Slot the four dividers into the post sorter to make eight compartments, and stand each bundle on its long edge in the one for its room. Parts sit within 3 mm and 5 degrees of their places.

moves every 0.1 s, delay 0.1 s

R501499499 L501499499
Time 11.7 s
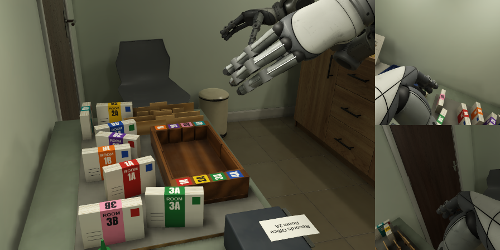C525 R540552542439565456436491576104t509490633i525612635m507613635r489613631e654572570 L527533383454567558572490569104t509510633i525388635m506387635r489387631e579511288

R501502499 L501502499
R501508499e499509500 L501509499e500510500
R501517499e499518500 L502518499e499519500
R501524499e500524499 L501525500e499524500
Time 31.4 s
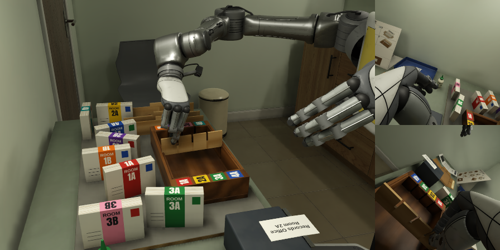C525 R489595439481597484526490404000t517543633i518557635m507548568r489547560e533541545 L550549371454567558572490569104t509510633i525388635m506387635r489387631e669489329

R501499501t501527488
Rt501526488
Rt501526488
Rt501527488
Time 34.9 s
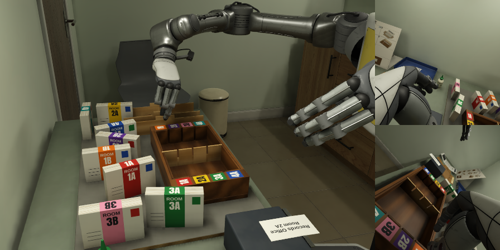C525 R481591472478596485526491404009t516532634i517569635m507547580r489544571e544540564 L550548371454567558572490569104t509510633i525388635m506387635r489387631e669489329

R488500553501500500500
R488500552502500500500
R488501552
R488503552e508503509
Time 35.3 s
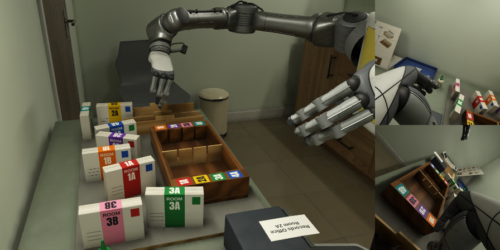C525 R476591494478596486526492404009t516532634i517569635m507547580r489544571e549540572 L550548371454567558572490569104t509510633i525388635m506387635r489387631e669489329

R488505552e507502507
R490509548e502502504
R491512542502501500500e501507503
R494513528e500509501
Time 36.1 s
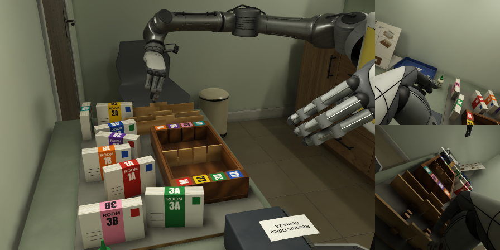C525 R469599523478597487526493404009t516532634i517569635m507547580r489544571e553544576 L550548371454567558572490569104t509510633i525388635m506387635r489387631e669489329

R502499499
hold
R501501500i500499500
R502508500t500503500i500496500
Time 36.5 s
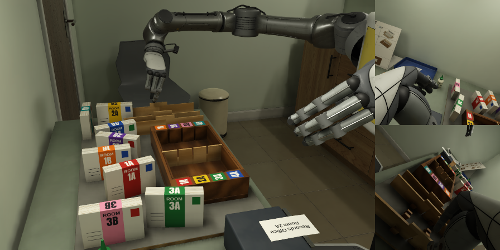C525 R469599523478597488526494404009t516532634i517569635m507547580r489544571e553544576 L550548371454567558572490569104t509510633i525388635m506387635r489387631e669489329

R503515500
R503514500i500496500
R502508500t500503500i500496500
Ri500496500
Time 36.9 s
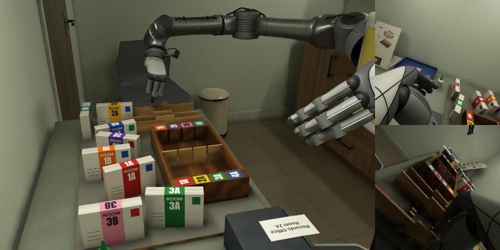C525 R469603523478597488525494403005t516535634i517565635m507547580r489544571e553547576 L550548371454567558572490569104t509510633i525388635m506387635r489387631e669489329

Rt500503500i500495500
Rt500503500i500495500
Rt500503501i500495500
Rt501503501i501495500
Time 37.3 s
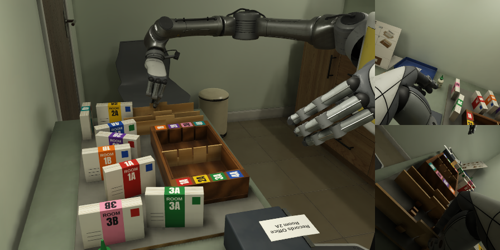C525 R469604523478597488525494404000t517538634i517560636m507547580r489544571e553547576 L550548371454567558572490569104t509510633i525388635m506387635r489387631e669489329

Rt501504500
Rt500506498i501494498
R501497500t502517494i503482493m500500497r500500498
R501489500t503527488i505472486r500500497
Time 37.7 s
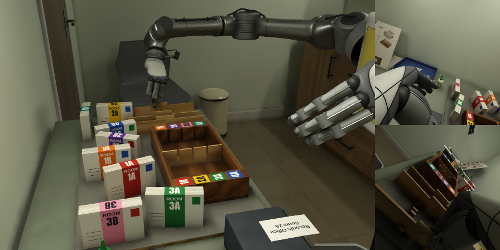C525 R469604523478597488525494404000t517540635i518557636m507547580r489544571e553547576 L550548371454567558572490569104t509510633i525388635m506387635r489387631e669489329

R501477499500501500500t503530486i506470484m500500496r500500497
R504463495500504500500t504530486i506469484m500500497r500500497e504481504
R507454490500508500500t503530486m500500497r500500497e508474508 Le497499498
R511456484500513500500t503530486m500500497r500500497e513473511
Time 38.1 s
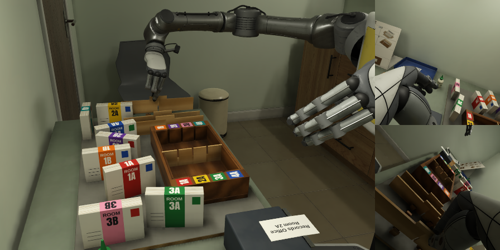C525 R470596522478597488523494403000t517542634i518555635m507547576r489544568e554543577 L550548371454567558572490569104t509510633i525388635m506387635r489387631e669488329

R514465478499518500500t503530486m500500497r500501497
R516473474499519500500t503530486m500500497r500501497
R517478471499519500500t503530486m500500497r500501497
R517483469499519500500t503530486m500500497r500501497
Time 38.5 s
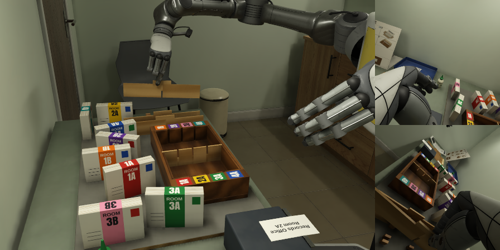C525 R474581514476597494501494400000t517542634i518555636m507547572r489544564e560533582 L550548371454567558572490569104t509510633i525388635m506387635r489387631e669489329

R519486468498520500500t503530486m500501497
R520489468498520500500t503530486r500501499
R520490467498519500500t503530486m500501499r500501499
R520492466499519500500t503530486e496489494
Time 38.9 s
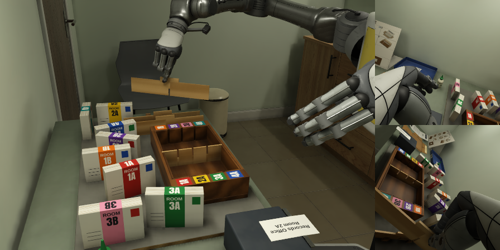C525 R481575501475597500473493404000t517542634i518555636m507548568r489546561e564526584 L550548371454567558572490569104t509510633i525388635m506387635r489387631e669489329

R520494466499519500500t503530486
R520496466498519500500t503530486
R519497466498520500500t503530486
R519497466499520500500t503530486
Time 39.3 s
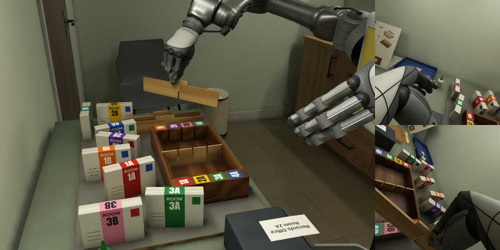C525 R489573488476597505449492415000t517542634i518555636m507548568r489546560e561523581 L550548371454567558572490569104t509510633i525388635m506387635r489387631e669489329

R519497466499520501500t503530486
R519499466498519501500t503530486
R519500466498519500500t503530486
R519502466499519500500t503530486e470498459
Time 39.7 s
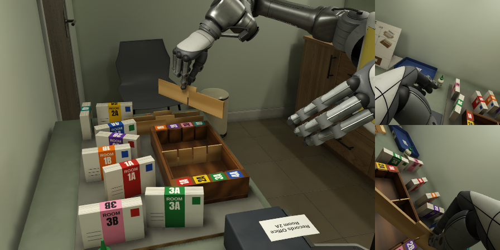C525 R497572474477597510427490432000t517542634i518555636m507548568r489546560e551525572 L550548371454567558572490569104t509510633i525388635m506387635r489387631e669489329

R519504466500520500500t503530486
R519507467500520500500t503530486
R519511468499519500500t503530486
R517519470499517500500t503530486
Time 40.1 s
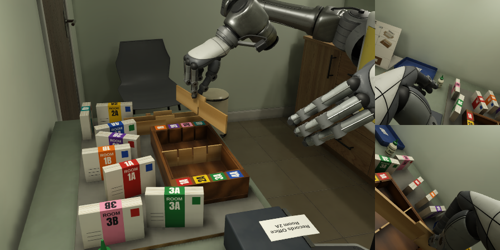C525 R504574460481597515411490456000t517542634i518555636m507548568r489546560e539525554 L550549371454567558572490569104t509510633i525388635m506387635r489387631e669489329

R516526474500514500500t503530486
R511525483500508500500t503530486e488514470
R506519493500504500500t503530486e495509484
R502511499t503530486e498505495
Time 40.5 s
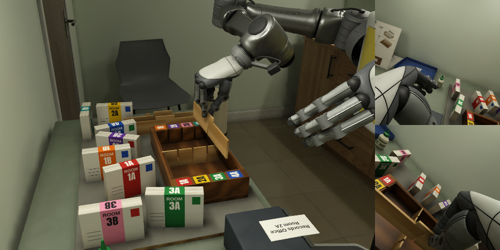C525 R510583449484597518404489474000t517542634i518555636m507548568r489546560e531530536 L550549371454567558572490569104t509510633i525388635m506387635r489387631e669488329

R501505501t503530486e499505499
Rt503530486
Rt503530486
Rt503530486
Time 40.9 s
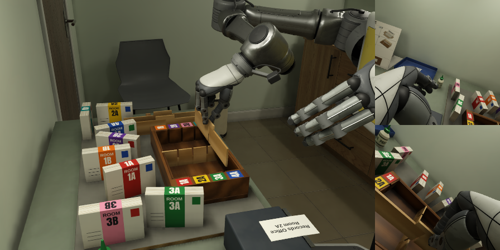C525 R511587449485597518404489475000t517542634i518555636m507548568r489546560e531532534 L550548371454567558572490569104t509510633i525388635m506387635r489387631e669489329

Rt503530486
Rt503530486
R499500500498501500500t503530486
R498502499497501499500t503530486
R498503499498501499500t503530486
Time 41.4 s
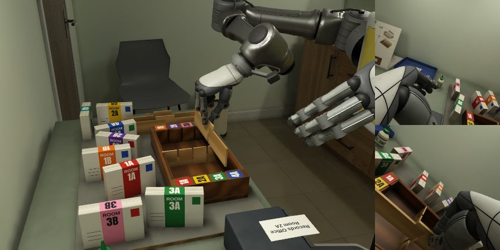C525 R510587448485597517404489476000t517542634i518555636m507548568r489546560e531532535 L550548371454567558572490569104t509510633i525388635m506387635r489387631e669489329

R500502500t503530486
R501501501t503530486
R502501501t503530486
R501502501t503530486
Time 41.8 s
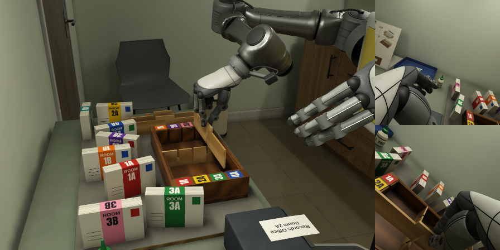C525 R510588448486598516403490477000t517542634i518555636m507548568r489546560e531533535 L550549371454567558572490569104t509510633i525388635m506387635r489387631e669489329

R501503501t503530486
R501503502t503530486
R501502502t503530486
R501503502t503530486
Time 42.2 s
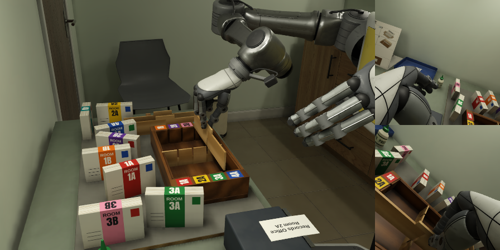C525 R510590448486598516403490477000t517542634i518555636m507548568r489546560e531535535 L550549371454567558572490569104t509510633i525388635m506387635r489387631e669489329

R501504501t503530486
R501506500501500500500t503530486
R500507500t503530486
R500507500501500499500t503530486
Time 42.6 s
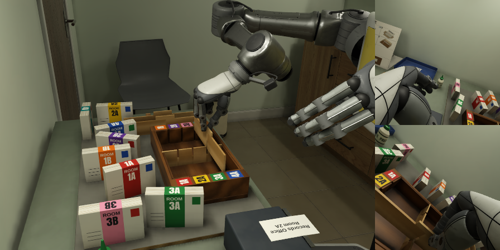C525 R510592448486598517403490476000t517542634i518555636m507548568r489546560e530536534 L550548371454567558572490569104t509510633i525388635m506387635r489387631e669489329

R500506500501500499500t503530486
Rt503530486
R501501501t503530486
Rt503530486
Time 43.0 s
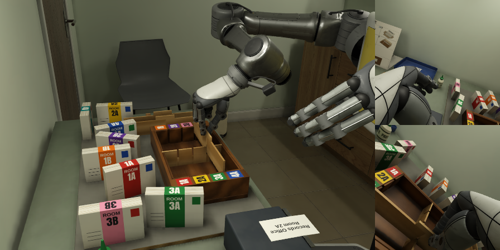C525 R509594448487598518403491476000t517542634i518555636m507548568r489546560e530537533 L550549371454567558572490569104t509510633i525388635m506387635r489387631e669489329

Rt503530486
Rt503530486
R501501500t503530486
R501503500t503530486
R501504500501500500500t503530486
R501504501t503530486
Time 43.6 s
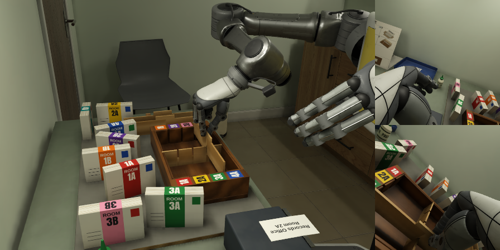C525 R510595448487598518403491476000t517542634i518555636m507548568r489546560e530538533 L550548371454567558572490569104t509510633i525388635m506387635r489387631e669489329

R501505501t503530486
R501507501t503530486
R501507501t503530486
R501505501t503530486
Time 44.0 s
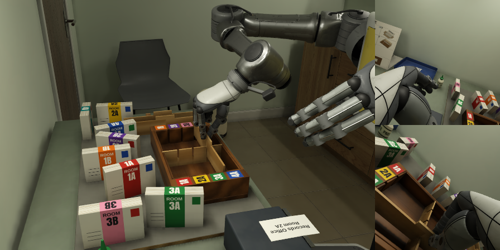C525 R510597448487597519403492476000t517542634i518555636m507548568r489546560e530540533 L550549371454567558572490569104t509510633i525388635m506387635r489387631e669489329

R501504501t503530486
R501505501t503530486
R501505501t503530486
R501504501t503530486e500500499
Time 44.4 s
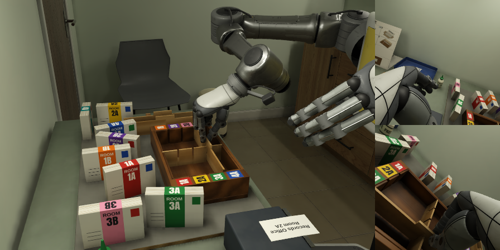C525 R510600448487597519403492476000t517542634i518555636m507548568r489546560e530541533 L550548371454567558572490569104t509510633i525388635m506387635r489387631e669489329

Rt503530486
Rt503530486
Rt503530486
Rt503530486
Rt501517494i503482493
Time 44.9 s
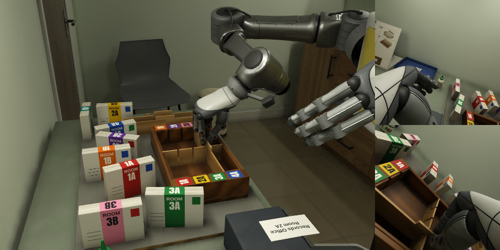C525 R510601448487597519403492476000t517542634i518555636m507548568r489546560e530541532 L550548371454567558572490569104t509510633i525388635m506387635r489387631e669489329

Rt500502500i500498500
R501498501t500499500i499500500
Ri499501500
Rt500500499i500500499
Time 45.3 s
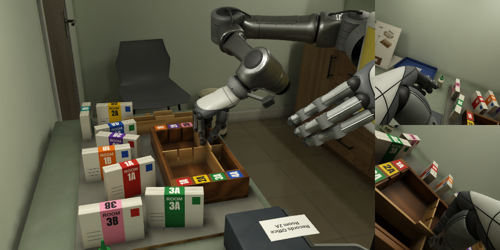C525 R510601448487597519403492476000t517540635i518558636m507548568r489546560e530541532 L550549371454567558572490569104t509510633i525388635m506387635r489387631e669489329

Rt500500499i500500499
Rt499497499i498508500
Rt499493499i498514498m500499505r500498505
R501494501t499491500i498516498m500498508
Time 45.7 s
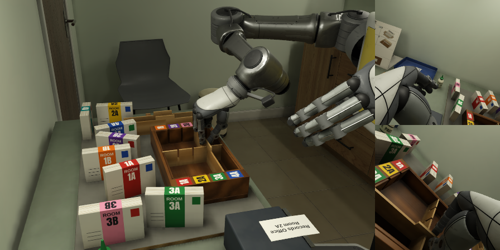C525 R510601448487597519403492476000t516537634i517559636m507548568r489546560e530541532 L550549371454567558572490569104t509510633i525388635m506387635r489387631e669489329

R501484501t499495501i499508500m500499507r500499507
R498475505500496500500t500499501i500501501m500501504r500499506
R492473513500489500500t500502501m499501504r500499505
R488477520500484500500t500502500m499500502r500499503
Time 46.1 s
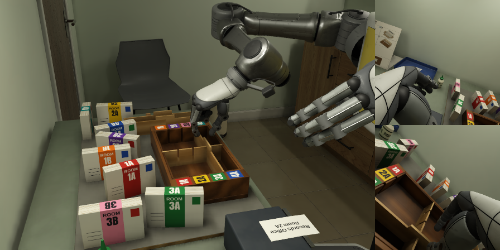C525 R509594449486597518404492473011t515531634i516570635m507547576r489544569e530538534 L550549371454567558572490569104t509510633i525388635m506387635r489387631e669489329

R487485523500481501500m500500502r500500502
R487491522500480501500m500500502e518491541
R487494521501480500500e518493537
R487495520501480500500e519494537
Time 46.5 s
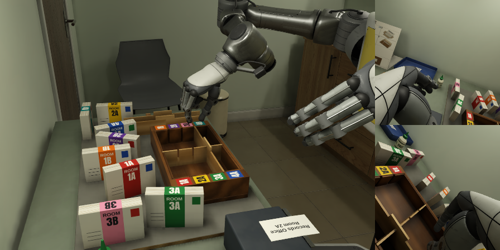C525 R503589457481597515415491448009t516533634i517569635m507547579r489543571e536533550 L550548371454567558572490569104t509510633i525388635m506387635r489387631e669489329

R487496521500480500500
R487498522500480500500
R487498522500480500500
R487499521500480500500
